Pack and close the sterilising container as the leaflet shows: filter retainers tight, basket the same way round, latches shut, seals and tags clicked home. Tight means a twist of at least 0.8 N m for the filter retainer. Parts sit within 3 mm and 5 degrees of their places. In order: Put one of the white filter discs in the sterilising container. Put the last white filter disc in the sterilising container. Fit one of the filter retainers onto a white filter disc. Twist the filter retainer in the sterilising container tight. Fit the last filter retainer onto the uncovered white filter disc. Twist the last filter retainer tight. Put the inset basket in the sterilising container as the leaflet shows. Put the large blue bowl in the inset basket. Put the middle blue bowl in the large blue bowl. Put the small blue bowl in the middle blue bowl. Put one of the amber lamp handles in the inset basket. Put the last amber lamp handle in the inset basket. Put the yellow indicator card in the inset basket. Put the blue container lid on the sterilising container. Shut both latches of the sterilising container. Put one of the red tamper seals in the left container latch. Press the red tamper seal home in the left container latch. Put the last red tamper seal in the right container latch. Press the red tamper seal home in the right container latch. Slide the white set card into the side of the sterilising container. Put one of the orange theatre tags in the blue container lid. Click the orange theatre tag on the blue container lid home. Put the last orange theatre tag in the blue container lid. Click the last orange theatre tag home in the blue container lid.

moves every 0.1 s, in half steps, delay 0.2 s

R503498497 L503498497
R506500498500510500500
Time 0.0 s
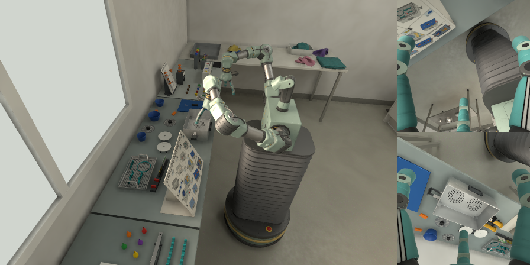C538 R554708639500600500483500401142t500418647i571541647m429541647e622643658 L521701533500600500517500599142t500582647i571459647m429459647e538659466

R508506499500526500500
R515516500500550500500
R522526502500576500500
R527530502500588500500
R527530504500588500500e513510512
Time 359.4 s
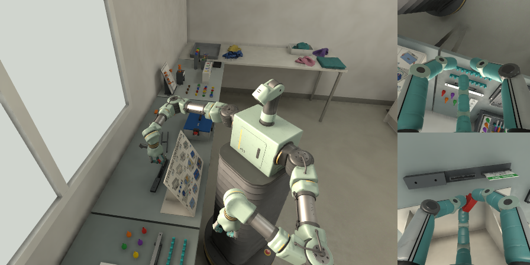C538 R444753499505599510578490561017t500496645i520511647m480511647e470688554 L533727374495599514560514422025t500520647i518490647m482490647e593686329

R513462566492570503500
R511474546496548500500
R507484525498528499500
hold
hold
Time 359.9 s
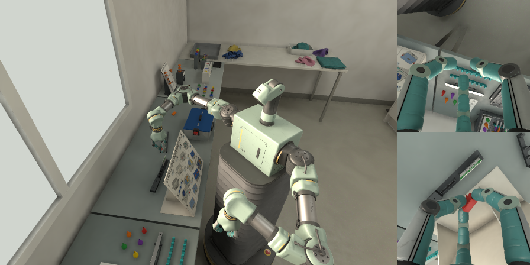C538 R447745516505600501600495508017t500496645i520511647m480511647e484680572 L533727374495599514561513422025t500520647i518490647m482490647e593686329

hold
hold
hold
R504496500
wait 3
B498497495
B491489481
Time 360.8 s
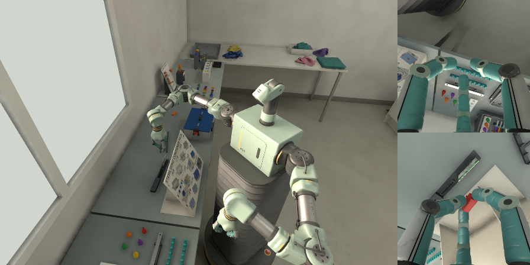C538 R447744516506600501600494504017t500496645i520511647m480511647e485679573 L532727374495599513560513421025t500520647i518490647m482490647e593686329

R504498502 B482478463
B476471452
B475471451
B480477461
R502496492 B489487479
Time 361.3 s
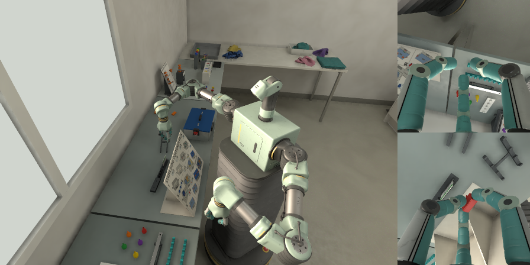C538 R455744544505600500600495493017t500496645i520511647m480511647e497679593 L523727393497599514551514415025t500520647i518490647m482490647e580686340

B495492488
B493487478
B486476461
B481468451
B481467452
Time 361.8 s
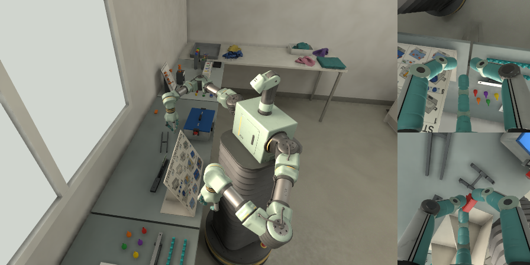C538 R463743564506600501598495484017t500496645i520511647m480511647e509680612 L516729407499599516543515411025t500520647i518490647m482490647e569686352

B486474464
B493487482
B496491487
B494484475
B489472459
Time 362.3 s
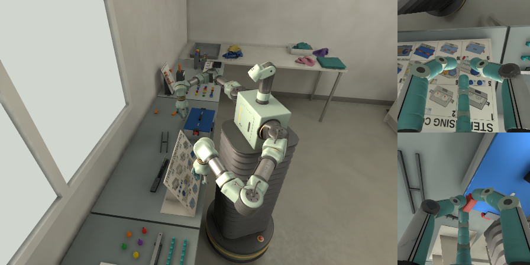C538 R477745602505600497595494470017t500496645i520511647m480511647e531679639 L509726439500599513530512405025t500520647i518490647m482490647e551686373

B487465451
B487465453
B491474467
B496488486
hold
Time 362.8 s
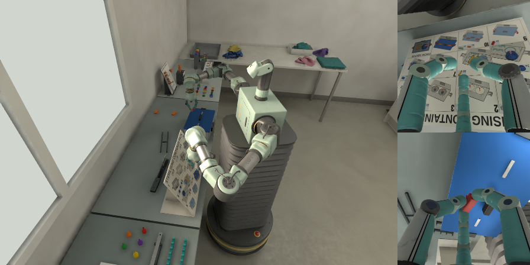C538 R494745634505600497590494456017t500496645i520511647m480511647e552679661 L501726468502599513516513402025t500520647i518490647m482490647e533686396

hold
hold
hold
hold
hold
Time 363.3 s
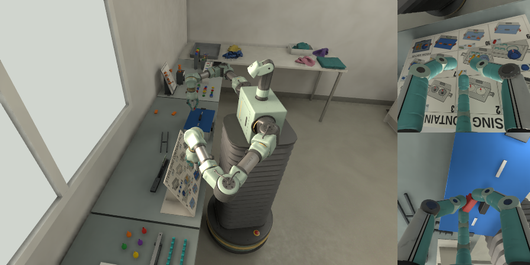C538 R494743630505600499590495456017t500496645i520511647m480511647e554680665 L500728464503599515515515402025t500520647i518490647m482490647e533686398

hold
hold
hold
hold
hold
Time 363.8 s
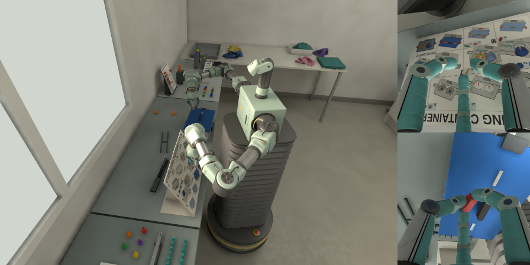C538 R495744634505600498589494456017t500496645i520511647m480511647e555679665 L501727468503599514515513402025t500520647i518490647m482490647e532686400

R505498506500502500500
R516498518500516500500
R532498535498536502500
R557496564496568502500
R578496590496594502500 L504498496
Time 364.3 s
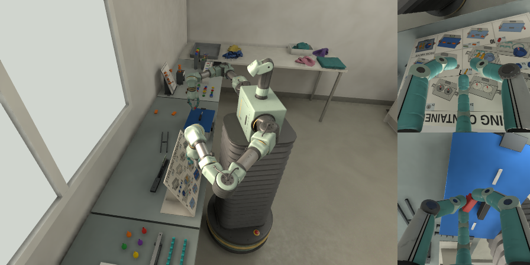C538 R496744635505600498587494451017t500496645i520511647m480511647e556679665 L501727468503599514515513402025t500520647i518490647m482490647e532686400

R594500609494614501500
R596508613492624499500e611450502
R582524596492620497500
R560540572491608495500
R537546542493582495500 L500500498
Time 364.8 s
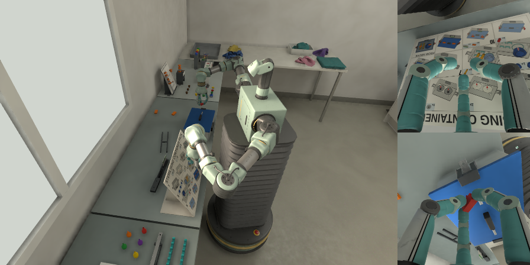C538 R513745656500600491530491405017t500496645i520511647m480511647e578668668 L501727468503599514515514402025t500520647i518490647m482490647e532686399

R518540520496558496500
R509524505498532498500
R504510500
hold
hold
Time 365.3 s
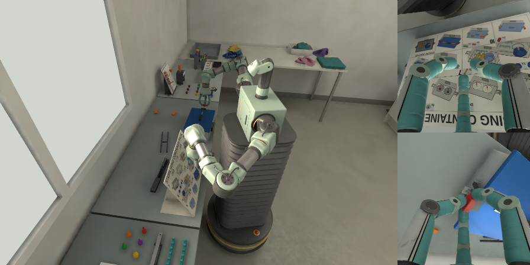C538 R519754663497599487480487403017t500496645i520511647m480511647e585667668 L500727468503599514515513402025t500520647i518490647m482490647e532686399

hold
R495514494498494496500
R489528489493492495500
R489534489493492495500
R493526493496494496500
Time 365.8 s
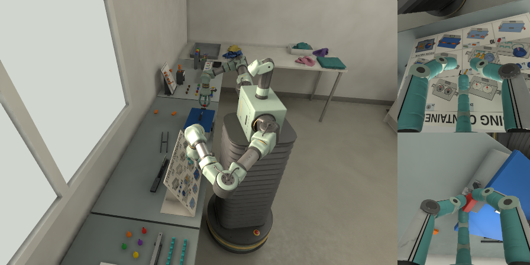C538 R518755663499599486480486403017t500496645i520511647m480511647e584667668 L501727468503599514515513402025t500520647i518490647m482490647e532686399

R500520496
R502514498
R504508498
hold
hold
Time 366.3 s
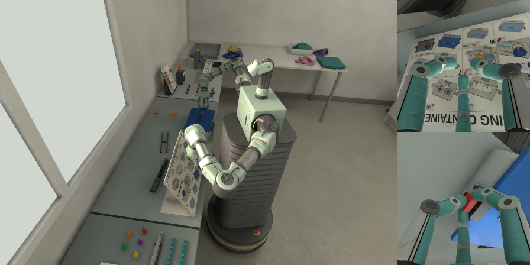C538 R517761662501599484483484403017t500496645i520511647m480511647e579670668 L501727468503599514515513402025t500520647i518490647m482490647e532686399

hold
R502504500
R502508500i494500498m506500498
R502508498
hold
Ri493499498
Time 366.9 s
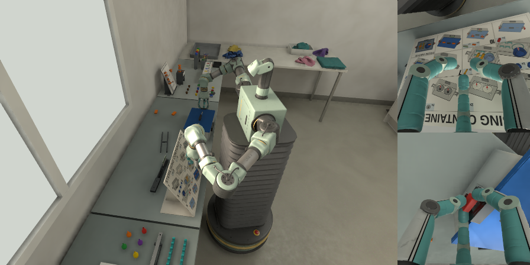C538 R517763662501599484483484403017t500496645i520511647m480511648e578670668 L501727468503599514515513402025t500520647i518490647m482490647e532686399

R502498498
hold
Ri495499499m504500499
Ri498500500m501500500
Rt500499500i501501500m499500500
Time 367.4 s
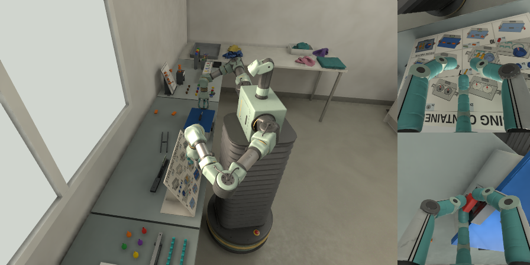C538 R517763662501599484483484403017t500496645i521511647m481511647e578670668 L501727468503599514515513402025t500520647i518490647m482490647e532686399

Rt500497500i502501500m498501500
Rt500496500i503502500m497502500
Rt500495500i503503500m496503500
Rt500481501i508506499m491506499
Rt500481501i505504499m493505499
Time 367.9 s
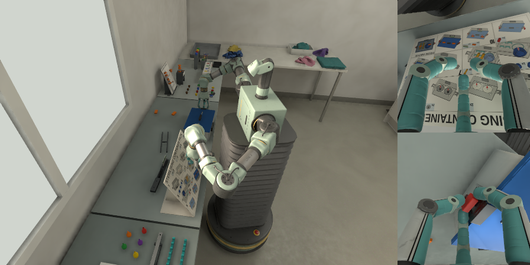C538 R517763662501599484483484403023t500493645i523512648m478512647e578670668 L501727468503599514515513402025t500520647i518490647m482490647e532686399

Rt500485501i501501499
Rt500493501i497498500m496504500
Ri496498500
R502486496502500500500
R501474494506502501500m499503500
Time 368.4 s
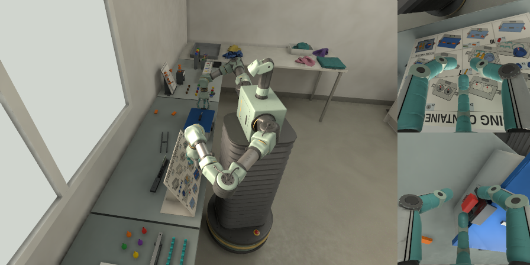C538 R517763662501599484483484403044t500473646i526515647m471515646e578670668 L501727468503599514515513402025t500520647i518490647m482490647e532686399

R501460488514504501500m499503501
R503452486522506502500m501500501
R502452482524506501500m504497500
R500458484520504502500m506496500e508496499
R501474490512504501500e502500500
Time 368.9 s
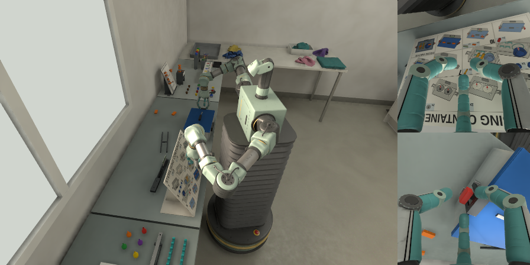C538 R517757660501600493481493402045t500472647i525513647m470518647e580668668 L501727468503599514515513402025t500520647i518490647m482490647e532686399

R502486496506502501500e500506500
hold
hold
hold
hold
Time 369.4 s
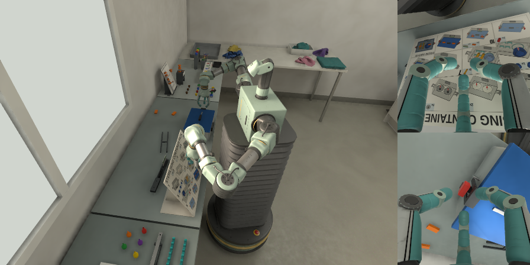C538 R517753659500600500479500402040t500472647i524514647m476514647e582668668 L501727468503599514515513402025t500520647i518490647m482490647e532686400

Rt500503502i498499502m501499502
Rt500527500i497500506m502498506
Rt500547493i491499507m507495507
Rt500553483i489498506m509494506
Rt500537483
Rt500519488
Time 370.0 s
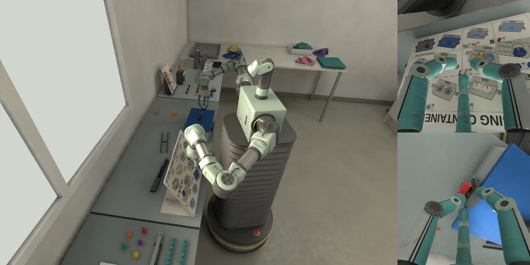C538 R517753659500600500479500402021t500505646i521515654m478513654e582668668 L501727468503599514515513402025t500520647i518490647m482490647e532686399

Rt500506496
Rt500496503i497498496m504498496
Rt500490507i495495486m505497485
Rt500474514i497495467m505498467
Rt500474512i506499459m496503459
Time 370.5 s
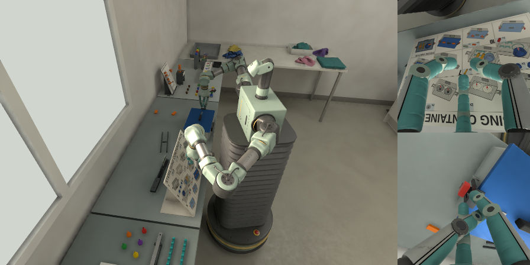C538 R517753659500600500479500402024t500529633i511511653m487507653e582668668 L501727468503599514515513402025t500520647i518490647m482490647e532686399

Rt500481508i508502469m493505470
Rt500485508i504505481m496505482
Rt500490504i502503492m497503493
Rt500495501i503502497m498502497
R502500498t500496501i502501497m499501497
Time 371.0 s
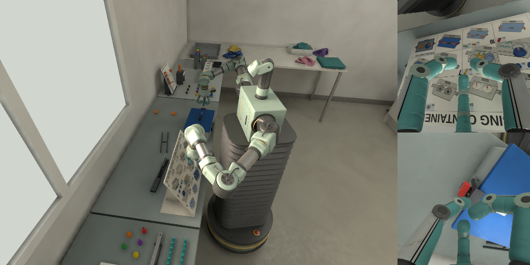C538 R517753659500600500479500402009t500504646i515508611m485508611e582668668 L501727468503599514515513402025t500520647i518490647m482490647e532686399

R502510498
R502522500
R502530500
R502532500
R504528502
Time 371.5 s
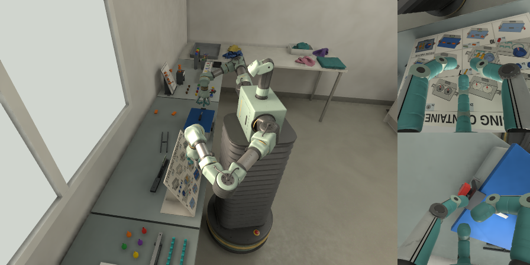C538 R517756659500600500479500402010t500500647i517510608m484510608e581668668 L501727468503599514515513402025t500520647i518490647m482490647e532686399

R504524504500500500500
R504522504
R504524504
R504522502
hold
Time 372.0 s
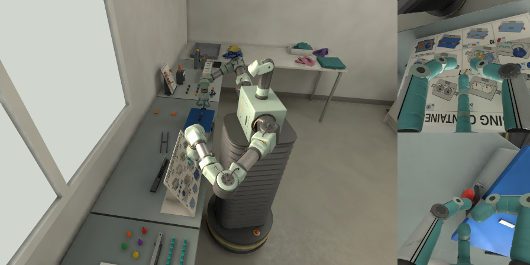C538 R517761660499600500479500402014t500506642i517510608m484510608e579669668 L501727467502599514515514402025t500520647i518490647m482490647e532686400

hold
Rt500490507
Rt500488508
Rt500487509
Rt500485510
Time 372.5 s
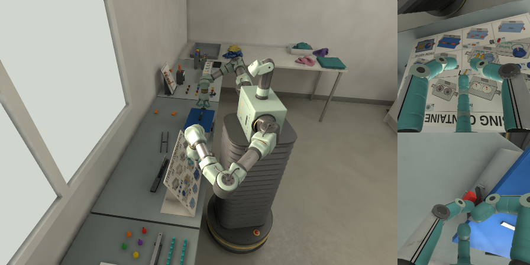C538 R517762661499600500479500402016t500510640i517510608m484510608e579670668 L501727467503599514515514402025t500520647i518490647m482490647e532686400

R504518500t500484511
R504524502t500482511
R505530506t500481512
R505536506t500479512
R507540505t500475514
R507542505t500473515
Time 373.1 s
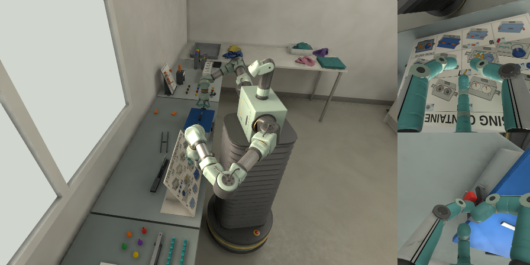C538 R517762661499600500479499402017t500511639i517510608m484510608e579670668 L501727467502599514515514402025t500520647i518490647m482490647e532686400

R506542503t500471517
Rt500468518
Rt500466519
Rt500463520
Rt500461520
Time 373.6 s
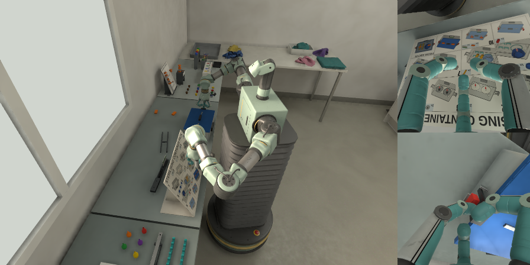C538 R517763662498600499479499402019t500514636i517510608m484510608e579670668 L501727467502599514515514402025t500520647i518490647m482490647e532686400

Rt500459520
Rt500458520
Rt500456520
R506536501t500455520
R504526500t500455519
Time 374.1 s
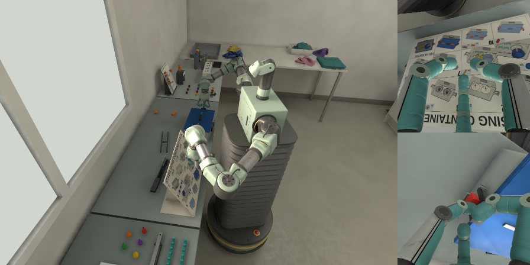C538 R517762662498600499479498402019t500514637i517510608m484510608e579670668 L501727467502599514515514402025t500520647i518490647m482490647e531686400

R504514498t500454519
R504502496t500455518
R504492498t500456516
R504482500t500459514
R504474502t500462511
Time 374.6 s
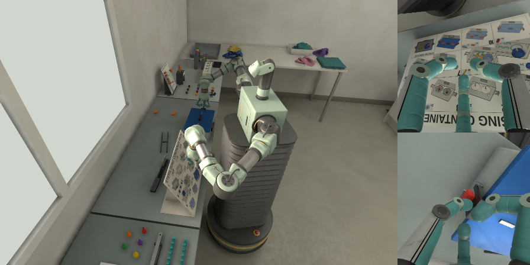C538 R517761660499600498479498402013t500505643i517510608m484510608e579669668 L501727467503599514515514402025t500520647i518490647m482490647e531686400

R502466500t500483505
R501458494t500523494
R503468494t500530492
R503482494t500523492
R502492496t500513494
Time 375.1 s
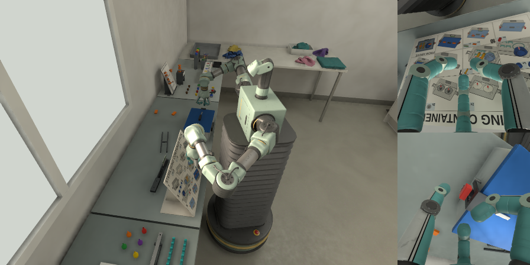C538 R517755660500600500479500402028t500472656i517510608m484510608e581668668 L500727468503599514515513402025t500520647i518490647m482490647e532686400

hold
hold
Rt500502499
hold
R502506498
